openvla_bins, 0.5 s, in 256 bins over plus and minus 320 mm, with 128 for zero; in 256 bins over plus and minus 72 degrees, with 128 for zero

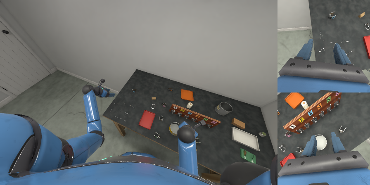R 336 234 645, 51 16 85, 60 64 -48, 45. L -248 2 860, 43 8 90, 75 53 -40, 64. Base. Camera 868, 0 -60 -80

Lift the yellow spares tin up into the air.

128 132 133 128 128 128 122 128 132 133 128 128 128 173 128 128 128
